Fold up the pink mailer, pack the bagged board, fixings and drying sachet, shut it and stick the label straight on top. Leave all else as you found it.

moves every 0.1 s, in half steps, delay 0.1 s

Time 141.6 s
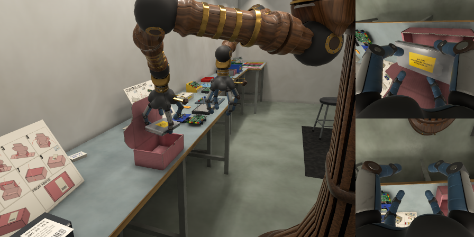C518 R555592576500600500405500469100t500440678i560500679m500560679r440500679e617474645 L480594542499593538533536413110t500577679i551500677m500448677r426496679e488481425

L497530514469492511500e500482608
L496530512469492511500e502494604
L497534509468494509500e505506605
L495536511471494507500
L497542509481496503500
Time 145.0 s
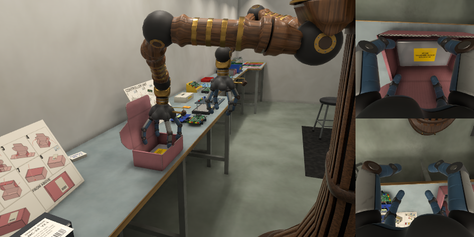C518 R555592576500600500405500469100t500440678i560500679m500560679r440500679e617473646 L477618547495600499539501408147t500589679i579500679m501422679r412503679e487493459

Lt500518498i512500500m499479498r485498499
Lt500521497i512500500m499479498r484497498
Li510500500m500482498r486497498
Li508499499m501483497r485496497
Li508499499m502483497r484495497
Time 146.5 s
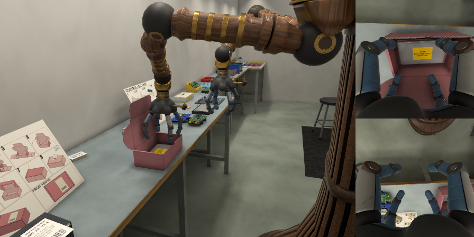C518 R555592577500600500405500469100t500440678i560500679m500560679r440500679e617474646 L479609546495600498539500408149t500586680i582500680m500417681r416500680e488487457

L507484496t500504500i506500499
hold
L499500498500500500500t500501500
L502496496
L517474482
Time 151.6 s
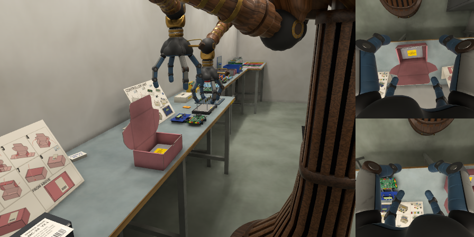C518 R536582604500600500405500469100t500440678i560500679m500560679r440500679e595464676 L495544524500600500531500405166t500593679i592500679m500408679r408500679e479459424

B542478500
B539479500
B534482500
B528485501
B521489500
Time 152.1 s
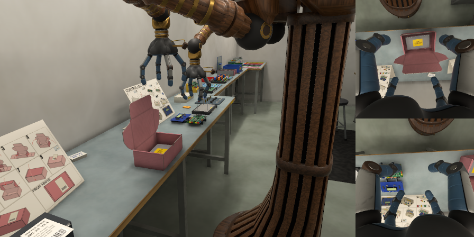C518 R521583625500600500405500469100t500440678i560500679m500560679r440500679e582464695 L481544544500600500531500405166t500593679i592500679m500408679r408500679e466459442

B514492500
B507496500
hold
hold
hold
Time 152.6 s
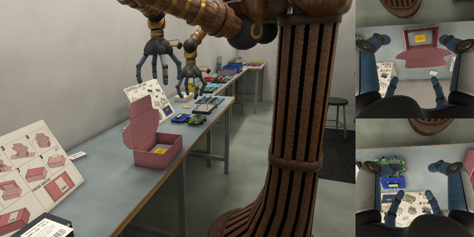C518 R518582629500600500405500469100t500440678i560500679m500560679r440500679e579464699 L478544549500600500531500405166t500593679i592500679m500408679r408500679e463459446

hold
hold
hold
hold
hold
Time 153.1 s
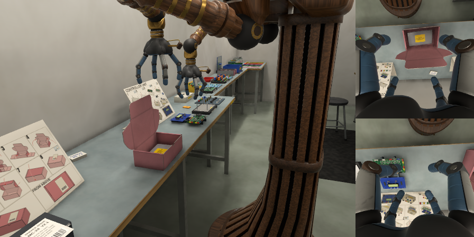C518 R518583629500600500405500469100t500440678i560500679m500560679r440500679e579464699 L477544549500600500531500405166t500593679i592500679m500408679r408500679e463459446

hold
L459496496500502500500t500498500m500502501r501500500
L416494496500504500500i498500500m500503501r502500500
L400494494500504500500t500493500i492500501m500510501r509500501e497518492
L400492494500504500500t500496500i496500500m500504500r504500500e496514498
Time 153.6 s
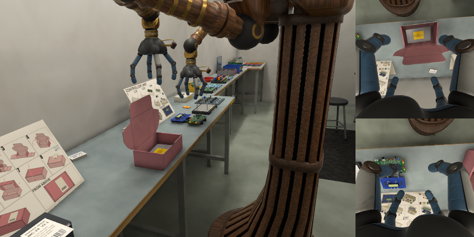C518 R518582629500600500405500469100t500440678i560500679m500560679r440500679e579464699 L466543548500600500529500404162t500591679i591500679m500409679r409500679e463463444

L403490495501504502500i496500500m500503500r504500500e496512501
L405492493499504503500t500499499i497500499m500503499r503500499
L405494493499504503500r504500499
L406500495499504503500t500497500i496500500m500504500r504500500e486518519
L408510496499504503500t500496500i495500500m500504500r504500500e485518522
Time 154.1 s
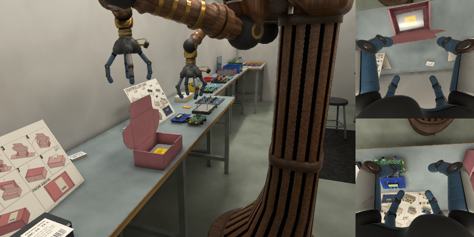C518 R518582629500600500405500469100t500440678i560500679m500560679r440500679e579464699 L438541546501600500525500403150t500586678i584500679m500417679r417500679e461467445

L414520497501504502500t500496500i495500500m500505500r506500500e482528524
L423536496501504502500t500496500i495500500m500505500e480534525
L427548495499504503500t500496500i495500500m500505500r505500500e480536528
L435562495499504503500i495500500m500504500e480544525
L440572499499506503500t500494500i495500500m500505500r505500500e482548524
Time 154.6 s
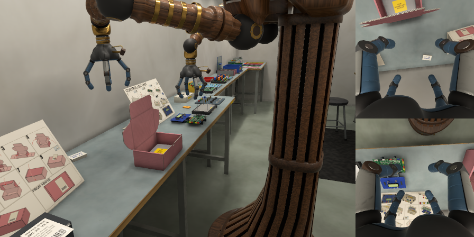C518 R518582629500600500405500469100t500440678i560500679m500560679r440500679e579464699 L415551545501600500521500402137t500580679i578500679m500423679r423500679e457476450

L441578498t500497500i495500500e481552529
L443578497499504503500t500494500i495500500m500505500r505500500e483556528
L443580497501504502500t500495500i496500500r504500500e484556530
L443580497501504502500t500495500i495500500m500505500r505500500e486552533
L443580497501504504500t500495500i496500500m500504500e485554539
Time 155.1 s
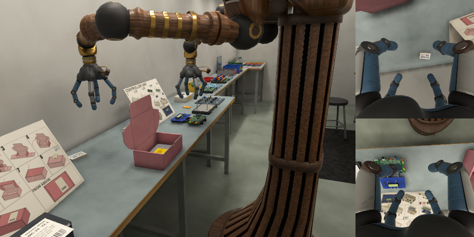C518 R518582629500600500405500469100t500440678i560500679m500560679r440500679e579464699 L398573544502600500517500401124t500573679i571500679m500429679r429500679e453490457

L442578500501506504500t500495500i495500500m500505500r505500500e486556540
L443578497499506503500t500495500i496500500m500504500e489552545
L444580499t500495500i495500500m500505500r505500500e491554552
L441580498499504503500t500495500i496500500m500504500r504500500e493558558
L441580498499506503500t500498500e494560564
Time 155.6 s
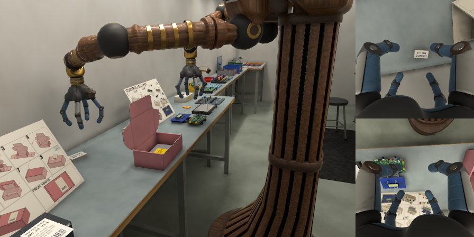C518 R518582629500600500405500469100t500440678i560500679m500560679r440500679e579464699 L381595544501600500513500401111t500565679i565500679m500435679r435500679e450504469

L444578499t500494500i490500499m500510499r510500499e495558573
L448572498502504503500t500496500i496500500m500504500r503500500e496554574
L470544498t500495499i494500499m500506499r506500499
L493514500499500503500t500499500i502500500m500498500r498500500
hold
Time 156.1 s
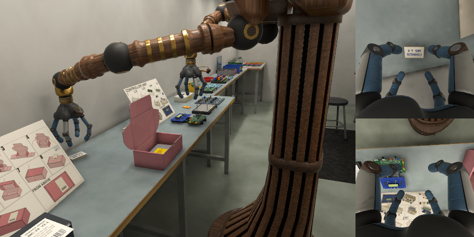C518 R518583629500600500405500469100t500440678i560500679m500560679r440500679e579464699 L369612543501600501509500400098t500560679i558500679m500442679r442500678e449514481

L503496501499500503500r498500501
Rt500502500i497500500m500498500r503500500 L503504501
Ri496500499m500497500r504500499 L502530503
Rt500505499i491500498m500492499r509500498 L503556508
Rt500503500i496500500m500496500r504500500 L503566508
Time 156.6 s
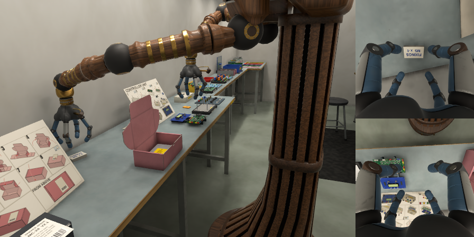C518 R518582629500600500405500469097t500442678i557500679m500558679r443500679e579464699 L368616544500600500509500400100t500559679i560500678m500440678r440500679e450518484

Ri497500500r503500500 L503562505
Rt500505499i494500499m500494499r506500499 L506550501
Rt500503501i497500501m500496501r503500501 L504536499
Rt500504501i497500501r503500501 L502528499
Rt500503501i499500501m500498501r501500501 L504526499
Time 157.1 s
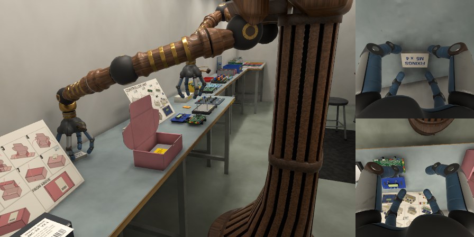C518 R518582629500600500405500469084t500448678i550500678m500551678r450500678e579464699 L368631545500600500509500400100t500559679i560500678m500440678r440500679e452527491

Rt500502499i497500499m500497499r503500499 L504516499
Rt500505499i491500498m500491498r509500498
Rt500501500i499500500m500499500r501500500
Rr498500501
Lt500498500i498500500m500502500r502500500
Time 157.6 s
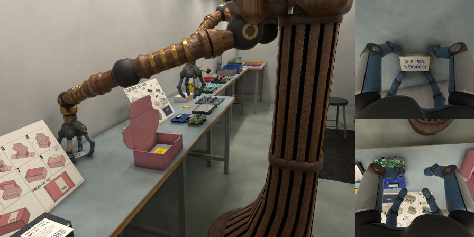C518 R518582629500600500405500469074t500452678i546500678m500546678r455500678e579464699 L368634545500600500509500400100t500559679i560500678m500440678r441500679e452528491

Lt500492500i492500500m500508500r508500500
Lt500488500i489500500m500511500r512500500
Lt500488500i489500500m500511500
Lt500488500i489500500m500511500r512500500
L504500499t500488500i489500500m500511500r512500500
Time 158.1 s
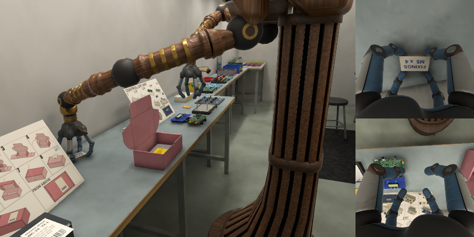C518 R518582629500600500405500469077t500451679i548500679m500548679r451500679e579464699 L368634545500600500509500400076t500547679i550500678m500451678r449500679e452528491

Lt500501500i489500500m500503500r501500500
L504502499t500498498i498499499m501503498r505500498
Lt500495497i495499497m501508497r510501496
Lt500493497m502508497r511500496
hold
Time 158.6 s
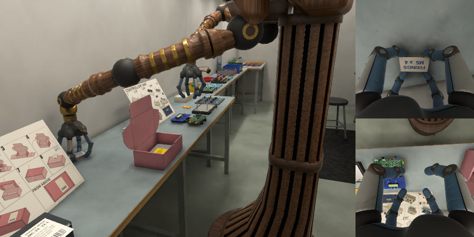C518 R518583629500600500405500469077t500451679i548500679m500548679r451500679e579464699 L368634545500600500509500400070t500544678i545501678m499454678r452500679e452528492

Lr509501498
L506502498t500495499i494498498r508502498
Lr508503498
hold
hold
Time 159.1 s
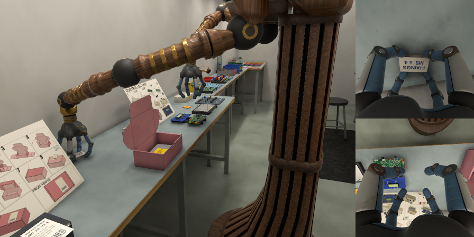C518 R518582629500600500405500469077t500451679i548500679m500548679r451500679e579464699 L368634545500600500509500400069t500543678i545501678m499455678r452499678e452529492

hold
Li495497499m502508498
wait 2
Rt500501500i498500500m500497500r503500500 L504486499r508504498
Rt500505499i493500498m500492498r508500498 L506468498
Rt500502499i498500499m500497499r503500499 L511438488
Rt500500501i502500500m500502500r499500500 L520416475501498502500i494496498m503507498r508504498
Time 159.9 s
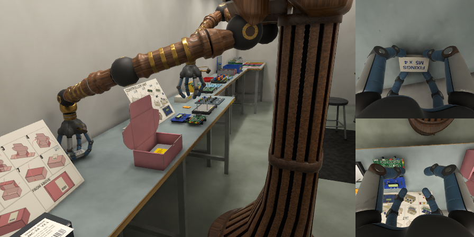C518 R518583629500600500405500469069t500454678i544500677m500543678r456500678e579464699 L369628544500600500509500400069t500543678i545501678m499455678r452499678e451525486

Rt500498501r496500501 L533418456501496502500e496452411
Ri503500501 L547432440502494499500e504456404
L556450429502494499500e514468397
L562466423503494501500e523478394
L566472418503494501500e530484396
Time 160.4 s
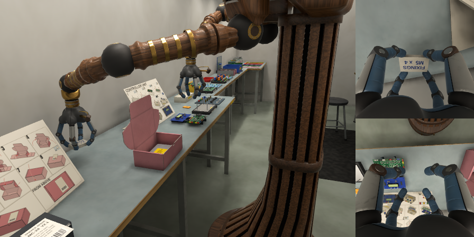C518 R518582629500600500405500469075t500453679i548500678m500547678r453500679e579464699 L382612528497600501514501401069t500543678i545500678m499455678r452500678e455513455

L566470418502494499500e538484401
L566472418502496499500e539480410
L566472418502496499500e546480410
L566472418500494500500e549480415
L567472420500494500500e552478420
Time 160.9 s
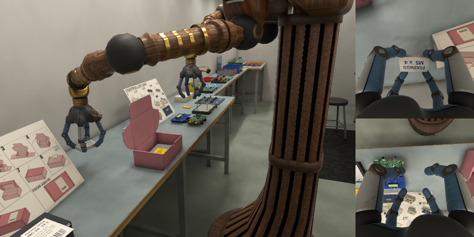C518 R518582629500600500405500469075t500453679i548500678m500547678r453500679e579464699 L399604505495600502519503402069t500543678i545500678m499455678r452500678e468507426

L571474422502494499500i494496498m504507498r508505498e560480420
L575476424502494499500e563486425
L579480431501494502500e565484431
L587484440501492502500e570482432
L595490452503492501500e570488439
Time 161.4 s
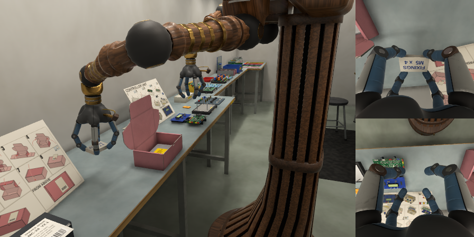C518 R518582629500600500405500468075t500453679i548500678m500547678r453500679e579464699 L420599486493600503525505403069t500543678i545500678m499455678r452500678e487501404

L600494463500492500500
L604500477500492500500
L604506491503492501500
L601510512503494501500
L595510535501494502500
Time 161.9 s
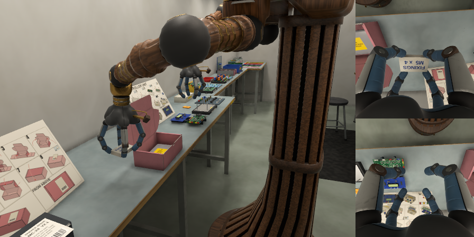C518 R518582629500600500405500468075t500453679i548500678m500547678r453500679e580464699 L447600482490599505532508406069t500543678i545500678m499455678r452500678e506502391

L580512560500494500500e482524512
L565514580500494500500e452532532
L552514590500496500500e436542545
L546514594502498499500e429548556
L544512596502498499500
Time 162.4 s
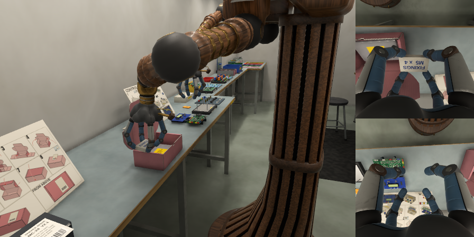C518 R518583629500600500405500469075t500453679i548500678m500547678r453500679e579464699 L464604503489599505536509407069t500543678i545500678m499455678r452500678e494512400

L546512594501496502500
L546512594
L542512589501498502500
L526506554i494495498m505507498
L511500517
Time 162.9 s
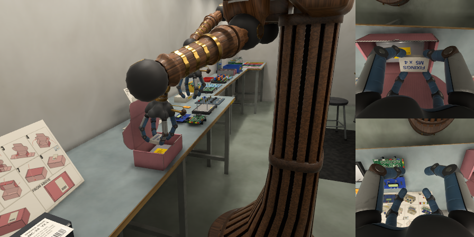C518 R518583629500600500405500469075t500453679i548500678m500547678r453500679e579464699 L474607526487599505539509408069t500543678i545500678m499455678r452500678e478526419

hold
hold
hold
hold
L498500501
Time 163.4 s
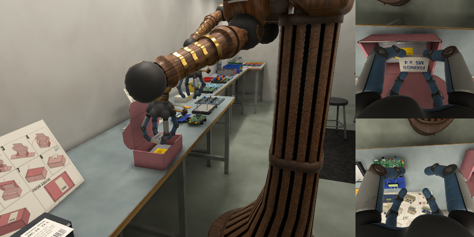C518 R518582629500600500405500469075t500453679i548500678m500547678r453500679e579464699 L474607526488599505538510408069t500543678i545500678m499455678r452500678e478526419

L498500501
hold
L503498501
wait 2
L492526506499500496500
L484554508496500491500
